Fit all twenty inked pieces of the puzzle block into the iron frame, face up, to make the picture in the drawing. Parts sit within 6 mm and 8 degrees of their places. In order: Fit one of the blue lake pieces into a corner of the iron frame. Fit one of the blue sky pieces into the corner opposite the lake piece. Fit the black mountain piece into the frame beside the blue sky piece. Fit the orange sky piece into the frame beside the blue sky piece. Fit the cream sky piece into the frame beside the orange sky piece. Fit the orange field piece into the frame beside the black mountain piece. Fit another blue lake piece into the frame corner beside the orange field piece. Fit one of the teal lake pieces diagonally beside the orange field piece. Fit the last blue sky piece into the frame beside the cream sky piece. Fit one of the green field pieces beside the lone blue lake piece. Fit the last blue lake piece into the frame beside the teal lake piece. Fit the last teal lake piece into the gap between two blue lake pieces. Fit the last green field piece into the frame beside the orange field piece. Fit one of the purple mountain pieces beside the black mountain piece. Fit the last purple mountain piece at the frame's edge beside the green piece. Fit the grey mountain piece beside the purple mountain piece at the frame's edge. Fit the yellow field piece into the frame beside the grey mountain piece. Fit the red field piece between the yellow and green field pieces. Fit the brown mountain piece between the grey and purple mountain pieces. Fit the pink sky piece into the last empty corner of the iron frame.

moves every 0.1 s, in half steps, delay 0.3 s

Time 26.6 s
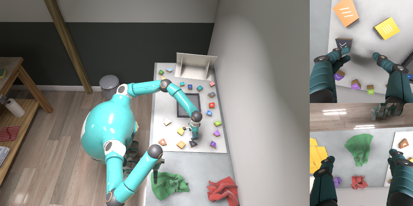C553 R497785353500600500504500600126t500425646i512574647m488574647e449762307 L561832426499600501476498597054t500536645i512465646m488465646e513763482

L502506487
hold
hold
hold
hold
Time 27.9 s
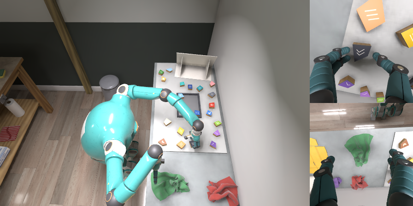C553 R497785353500600501504499600126t500425646i512574647m488574647e449762307 L562840419499600501472499596053t500536645i512466646m488466646e513771474

Lt500490497i500508498m500507498
Lt500483494i500513496m500512496
L500502500t500482494i500515496m500513496
Lt500482494i500516496m500514497
hold
hold
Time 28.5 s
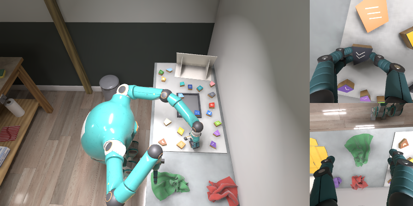C553 R496785353500600501504499600126t500425646i512574647m488574647e449762307 L562842419499600501472499596036t500527644i512473646m488474646e514771474

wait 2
L500484500
L499468504500504500500
L499456522500518497500
L498454543501536498500
L500458567501558498500
L499466582500574500500e499462584
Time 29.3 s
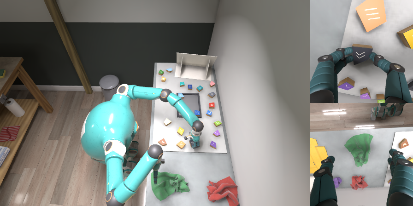C553 R497785353500600501504499600126t500425646i512574647m488574647e449762307 L562838419499600500475499597036t500527644i512473646m488475646e513767476

L498476589500582500500
L498484589498582499500
L499492592500582500500
L500494590501582498500
L499498592503584500500
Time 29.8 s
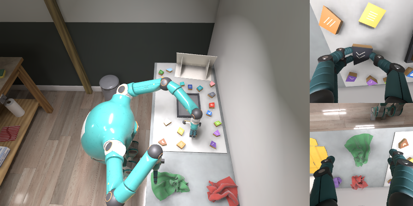C553 R496785353500600501504499600126t500425646i512574647m488574647e449762307 L562828442501600499544500590036t500527644i512473646m488475646e514759499

L498498589502582501500
L497498588502582501500
L497498588502584501500
L497500588502584501500
L497502588500582500500e476506559
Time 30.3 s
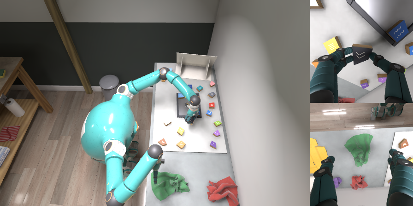C553 R497785353500600501504499600126t500425646i512574647m488574647e449762307 L562827467501600498594500534036t500527644i512473646m488475646e511761522

L497502588500582500500e472506557
L496500589503582500500
L494504588503582500500
L495502586502584501500
L494506588502584501500
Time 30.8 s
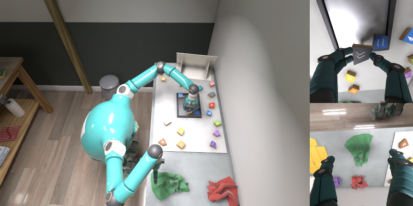C553 R496785353500600501504499600126t500425646i512574647m488574647e449762307 L561827491499600499591500458036t500527644i512473646m488475646e504764539

L493508590500582500500
L491512588500582500500
L493516582503580500500
L495518574503570500500e475506526
L497516560500556500500
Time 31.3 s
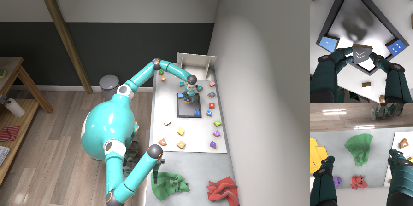C553 R497785353500600501504499600126t500425646i512574647m488574647e449762307 L560829513499600499542500409036t500527644i512473646m488475646e495769552

L497510540500538500500
L498508523502524501500
L498504509500512500500
L500502503500504500500
hold
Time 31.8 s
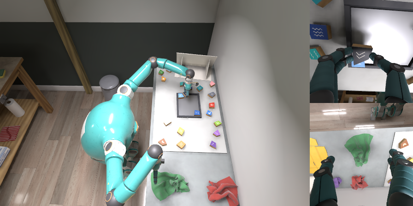C553 R496785353500600501504499600126t500425646i512574647m488574647e449762307 L559833529499600500491500400036t500527644i512473646m488475646e491770557

hold
hold
L498508499
L500518500
L500522500
L500522500
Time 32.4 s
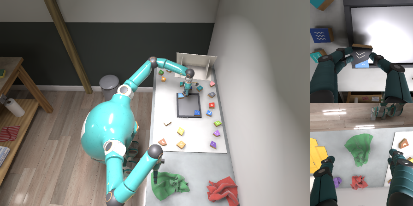C553 R496785353500600501504499600126t500425646i512574647m488574647e449762307 L559834529498600501488500401036t500527644i512473646m488475646e491771557

L496518502
L494514505
hold
L499504502t500486496i500512497m500510497
Lt500495499i500504499m500503499
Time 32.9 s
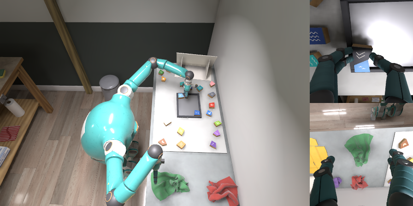C553 R496785353500600501504499600126t500425646i512574647m488574647e449762307 L558839530498600500488500401036t500527644i512473646m488475646e491773558

Lt500501500i500499500m500499500
Lt500502500i500498500m500498500
Lt500503500i500497500m500497500
Li500497500m500497500
Lt500502500i500498500
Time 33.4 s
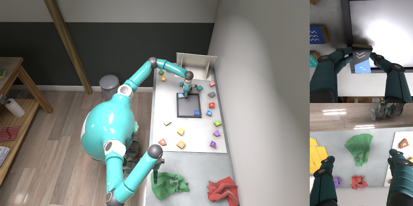C553 R496785353500600501504499600126t500425646i512574647m488574647e449762307 L558840530498600500488500401040t500529645i512471646m488473646e490773558

Lm500497500
Lt500502500i500499500
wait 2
L500478500
L495458504500498500500m500499500
L479454522498484499500t500501501
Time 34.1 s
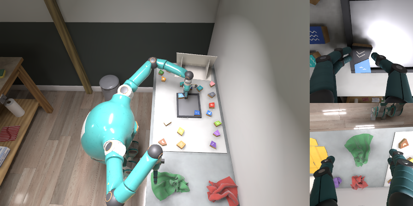C553 R497785353500600501504499600126t500425646i512574647m488574647e449762307 L558839530498600501488500401047t500533645i512468646m488469646e490773558

L459464544500466500500t500502501i500498501m500498501
L440474567500446500500m500499500
L426484579500432500500i500499500m500499500
L419492584500424500500
L418496586500422500500
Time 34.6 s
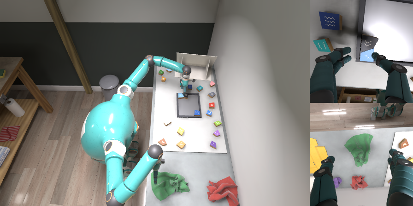C553 R497785353500600501504499600126t500425646i512574647m488574647e449762307 L548829541499600500519500402050t500534646i512467647m488467647e480770564

L420500587500422500500
L420504587500424500500
L421508586500426500500
L424514581499428502500
L437520568499438502500e437510508
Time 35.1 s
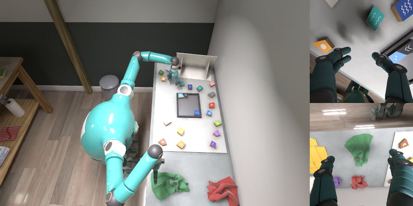C553 R496785353500600501504499600126t500425646i512574647m488574647e449762307 L526829565500600500579500439050t500534646i512467646m488467646e455770575

L452522551502450501500e452510504
L469518532502466501500e472506501
L480514520500480500500
L493506510500492500500
hold
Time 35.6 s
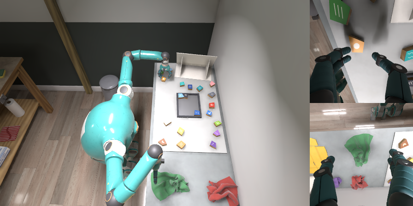C553 R496785353500600501504499600126t500425646i512574647m488574647e449762307 L513834580499600500598501483050t500534646i512467646m488467646e439772577

hold
L500500500500500500500
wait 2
L501512498
L501524498
L500530500
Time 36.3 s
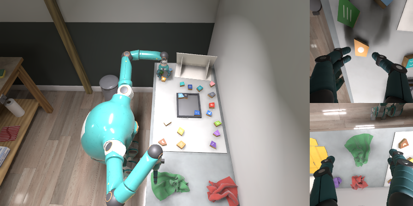C553 R496785353500600501504499600126t500425646i512574647m488574647e449762307 L512834581499600499599500485050t500534646i512467646m488467646e438772577

L499528502t500495500i500504500m500504500
L500520500t500488500i500511500m500512500
L500514500t500495499i500504500m500504500
Lt500497500i500502500m500502500
Lt500498500i500501500m500502500
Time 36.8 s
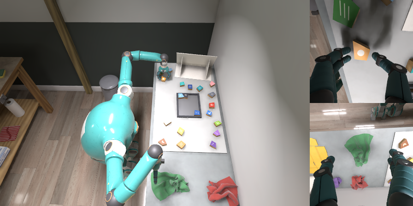C553 R496785353500600501504499600126t500425646i512574647m488574647e449762307 L512841581499600499599501485047t500533646i512469646m488468646e439772577

Lt500490498i500507499m500507499
Lt500483495i500513497m500513497
Lt500479492i500516495m500515495
Lt500481493
Lt500481493i500516495m500515495
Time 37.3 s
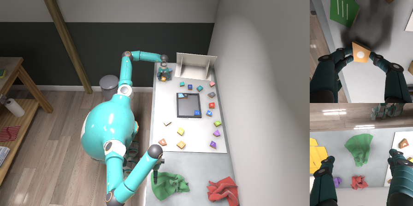C553 R496785353500600501504499600126t500425646i512574647m488574647e449762307 L512842581499600499599501485034t500525645i512474647m488475646e439772577

Lm500515496
hold
hold
L500484500
L502468497500502500500
L511452478500514500500
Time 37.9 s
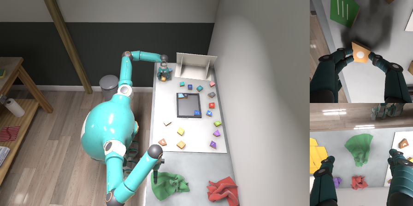C553 R496785353500600501504499600126t500425646i512574647m488574647e449762307 L512842581499600499599500485033t500525645i512474646m488476646e439772577

L525442456500530500500
L544448428500548500500
L558464406500560500500
L564482395499566502500
L563494392499566502500
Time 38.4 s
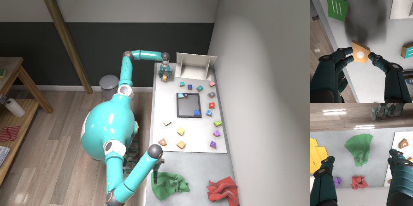C553 R496785353500600501504499600126t500425646i512574647m488574647e449762307 L519829569500600500591500458033t500525645i512474646m488476646e443771577

L564500391500566500500
L566502389500568500500e590486470
L565506394500566500500
L561510398500564497500
L550522413498556499500
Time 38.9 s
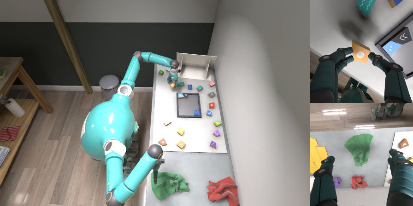C553 R496785353500600500504500600126t500425646i512574647m488574647e449762307 L536827539499600500548501412032t500525645i512474646m488476646e467769571

L542524431500544500500
L529520454500530500500
L516514472498518499500
L506508489498508499500
L501502498
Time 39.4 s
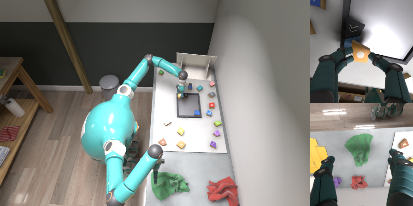C553 R497785353500600501504499600126t500425646i512574647m488574647e449762307 L547832520498600501509501400032t500525645i512474646m488476646e485769561

hold
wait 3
L500508500
L500518500504500501500
L499520494518500499500
L498518489533500500500
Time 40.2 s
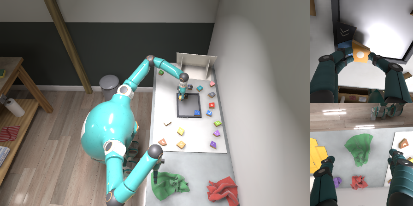C553 R496785353500600501504499600126t500425646i512574647m488574647e449762307 L548834519499600500506500400032t500525645i512474646m488476646e486770560

L499512484540500500500e544488458
L501508486538500499500e544488455
L498506493528500499500e528492469
L496506502514500501500
L498504503504500501500
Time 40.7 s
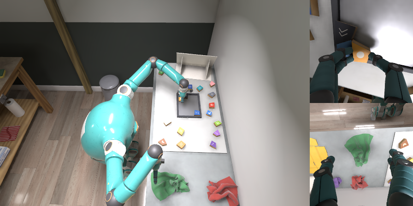C553 R497785353500600501504499600126t500425646i512574647m488574647e449762307 L548838517500597524506524403032t500525645i512474646m488476646e495768552

Lt500486496i500512497m500511497
Lt500495499i500504499m500504499
Lt500501500i500499500m500499500
Lt500502500i500498500m500498500
Lt500503500i500497500m500497500
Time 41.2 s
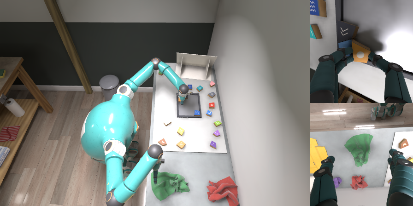C553 R496785353500600501504499600126t500425646i512574647m488574647e449762307 L547839517500594534506534406033t500525645i512474646m488476646e496768551

Lt500503500i500496500m500496500
Li500497500
Lt500503500i500499500
hold
L500500507m500499500
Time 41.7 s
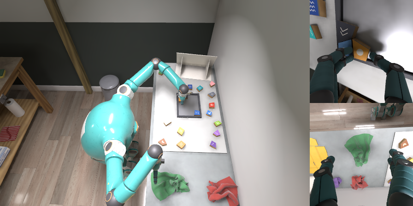C553 R496785353500600501504499600126t500425646i512574647m488574647e449762307 L547839517500594534506534406041t500529646i512470646m488472646e496768551

L499498512
L499500512
L501500508
L501500506
L500498503
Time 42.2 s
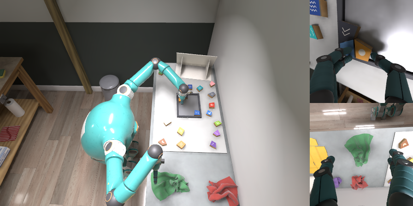C553 R496785353500600501504499600126t500425646i512574647m488574647e449762307 L547839519500594534506534406044t500531646i512470646m488470647e496768552

L500494500
L499490494
L499492494
hold
hold
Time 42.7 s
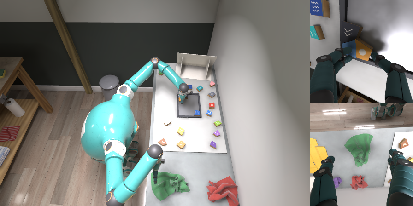C553 R496785353500600501504499600126t500425646i512574647m488574647e449762307 L547837519500594534506534406044t500531646i512470646m488470647e495768552

hold
L500478500
L498460496
L486462475491492498500
L473476450481482498500t500504500i500496500m500496500
L461484428477470498500t500505500i500495500m500495500
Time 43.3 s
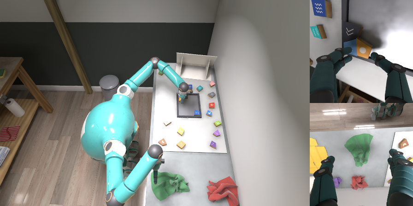C553 R497785353500600501504499600126t500425646i512574647m488574647e449762307 L547833519500594534506534406044t500531646i512470646m488470647e495766552

L455490414477462498500m500495500
L451494406476458495500e502486491
L448498406478458493500
L446500405478456493500
L447504408482456494500
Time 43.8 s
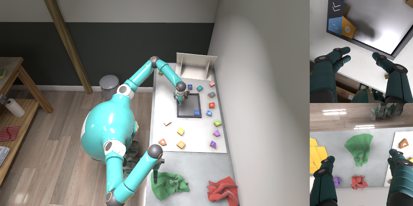C553 R497785353500600501504499600126t500425646i512574647m488574647e449762307 L536829499497599514533515407053t500536646i512465646m488465646e494764551

L450508410488458496500
L455514414496462499500e532484454
L463520430500468500500
L469522444500474500500
L481518466497482500500
